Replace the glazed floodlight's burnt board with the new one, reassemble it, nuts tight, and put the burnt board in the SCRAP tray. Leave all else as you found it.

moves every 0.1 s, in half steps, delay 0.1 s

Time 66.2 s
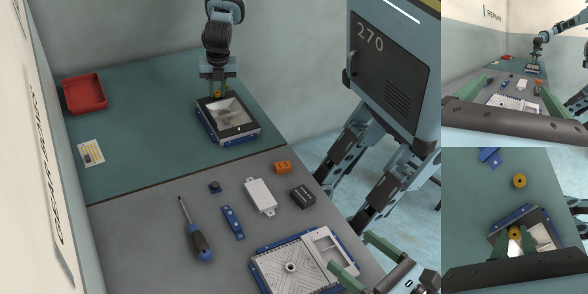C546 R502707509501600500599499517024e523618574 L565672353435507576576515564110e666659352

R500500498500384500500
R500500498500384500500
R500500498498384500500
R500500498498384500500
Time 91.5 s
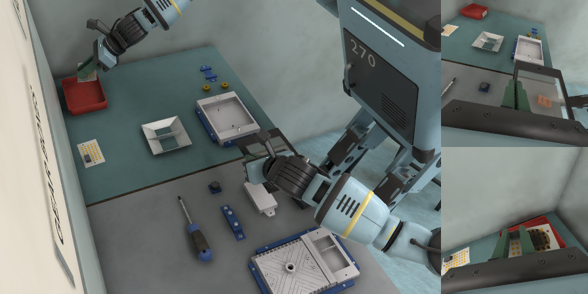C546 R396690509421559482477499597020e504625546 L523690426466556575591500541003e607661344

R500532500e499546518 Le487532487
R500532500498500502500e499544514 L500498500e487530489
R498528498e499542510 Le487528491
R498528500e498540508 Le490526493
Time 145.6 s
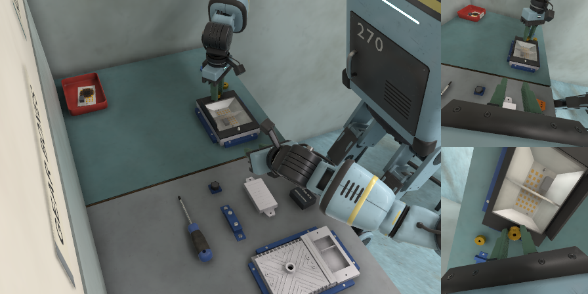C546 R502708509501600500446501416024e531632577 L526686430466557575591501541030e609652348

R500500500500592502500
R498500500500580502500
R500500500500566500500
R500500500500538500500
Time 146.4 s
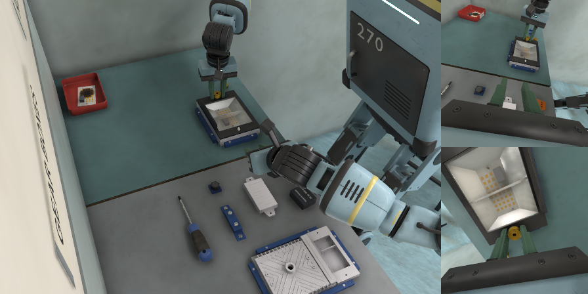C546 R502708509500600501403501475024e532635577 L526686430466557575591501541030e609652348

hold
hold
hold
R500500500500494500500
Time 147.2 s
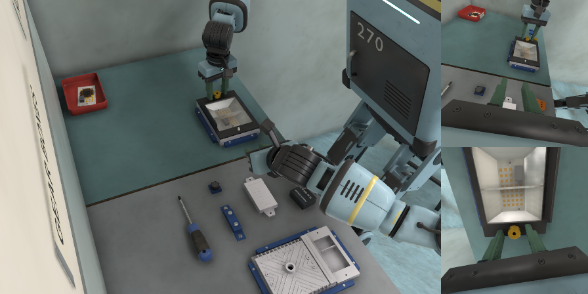C546 R502707509500600501423501436044e531633577 L525686430466557575591501541030e609651348

R500484500500396500500
R500482502500396500500
R502484508500394500500
R505488516500394500500
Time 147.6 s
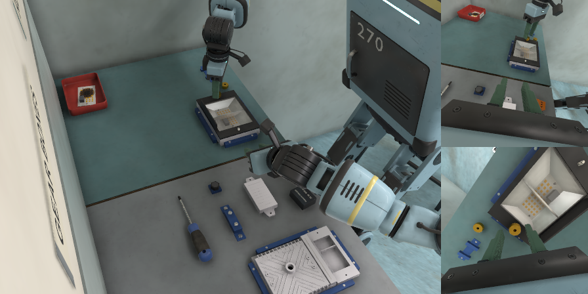C546 R502704509500600500492500400044e531630578 L526686430466557575591501541030e609651348

R507492524500394500500e505472516
R508496530502394500500e507470520
R508500532500394500500
R510502534500394500500
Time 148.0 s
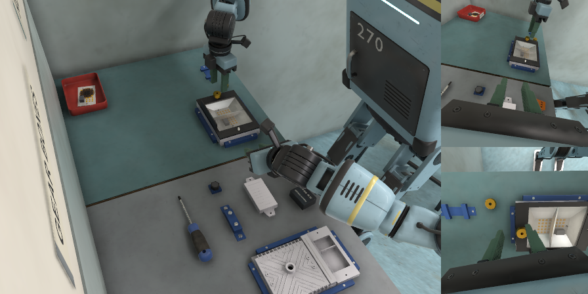C546 R504702514500600500567500426044e532624581 L526686430466557575591500541030e609652348

R510504536500394500500
R510506534500394500500
R508506532500394500500
R508506530500394500500
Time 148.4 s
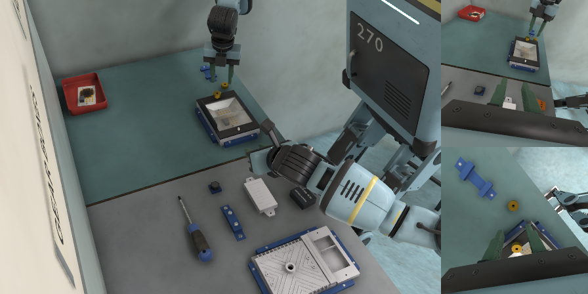C546 R506703522501600500600499497044e536619586 L526686430466557575591501541030e609652348

R508506528502392500500
R507504524500394500500
R505504522500394500500
R505504518500396502500
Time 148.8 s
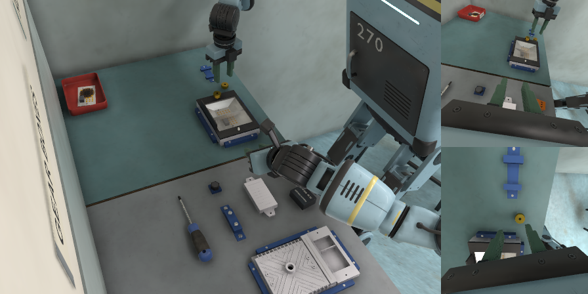C546 R507704528501600500571499571044e539616589 L526686430466557575591501541030e609652348

R505504516500394502500
R503504512500392500500
R503504510500392500500
R502502508500402500500
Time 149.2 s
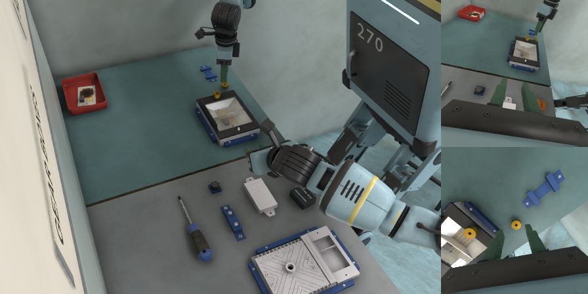C546 R508705531501600500497500600044e540614591 L526686430466557575591501541030e609652348

R502500504500440500500
R500500502
R500500500500498500500
hold
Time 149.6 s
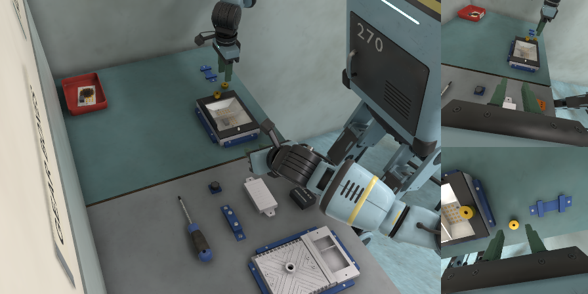C546 R508705532501600500461500592044e541613591 L526686430466557575591501541030e609652348

R500500500500500500500
R500506500500494500500
R500514498500486500500
R502522498500482500500
R502528500500480502500
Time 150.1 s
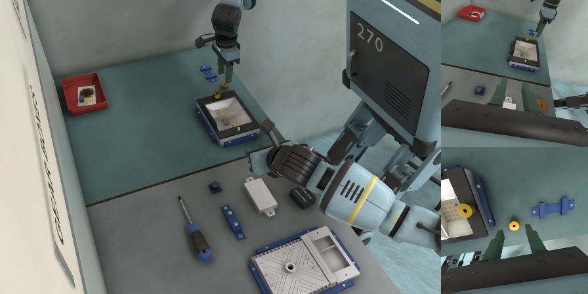C546 R508707532501600500455500589044e541614591 L526686430466557575591501541030e609652348

R502534500500484502500e491514490
R502536498e489516489
R498528500500498500500e489512489
R500520500
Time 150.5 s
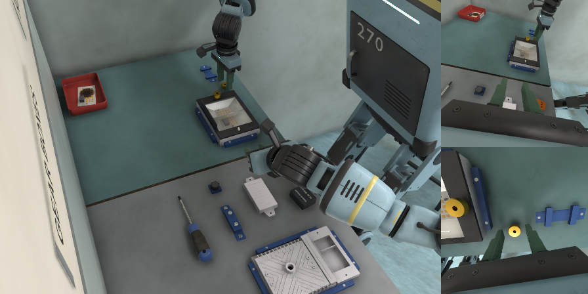C546 R509715532500600500447500585044e539617589 L526686430466557575591501541030e609651348

R498510500
hold
hold
hold
R500498500500500500460
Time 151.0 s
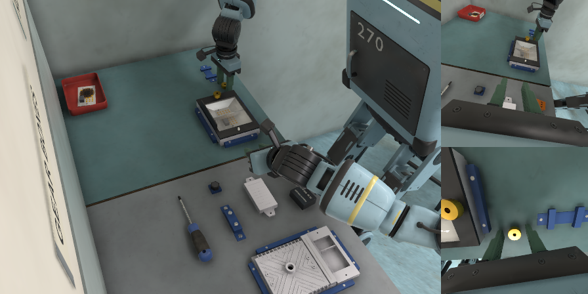C546 R509717532500600500447500585044e538618588 L526686430466557575591501541030e609651348

R500500500500500500460
R500500500500500500461
hold
hold
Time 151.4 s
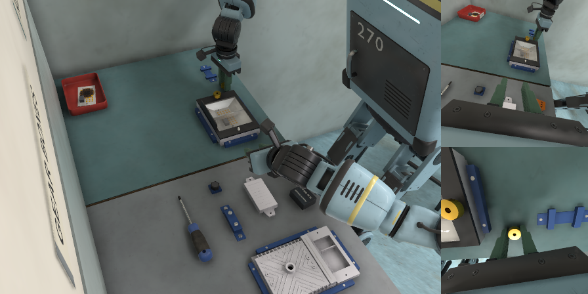C546 R509717532500600500447500585024e538618588 L526686430466557575591501541030e609651348

hold
R500492500500494500500
R500476498500484500500
R503460486500476500500
R508450464502474500500
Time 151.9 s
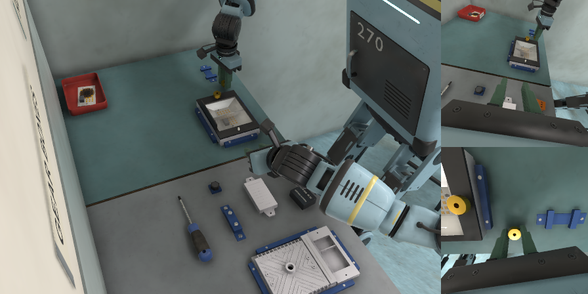C546 R509713531500600500440500580024e539617589 L526686430466557575591501541030e609651348

R509450437500472500500
R512454417500472498500
R515462407500474498500
R515468401500474500500
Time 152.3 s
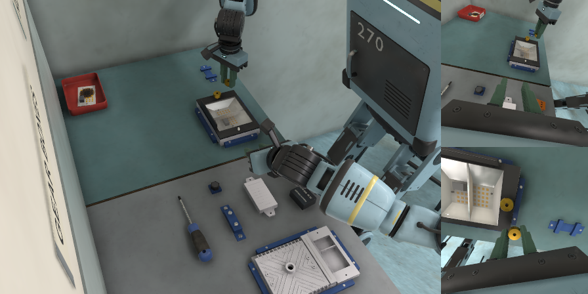C546 R511702516501600500425500566024e535619586 L526686430466557575591501541030e609651348

R515474399500474500500
R515478399500474500500
R517484401500474500500
R515490401498474500500
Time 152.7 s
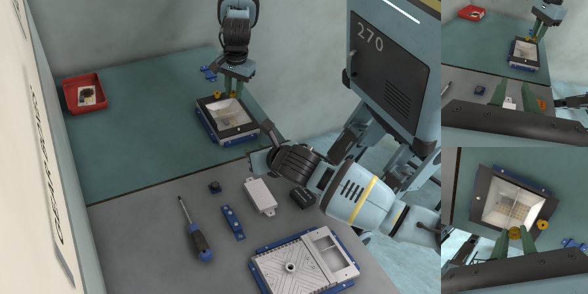C546 R515697494500600500413500549024e525628572 L526686430466557575591501541030e609651348

R513498409498474500500e459526418
R512504423500472500500
R509512445500472500500
R504520472500474500500
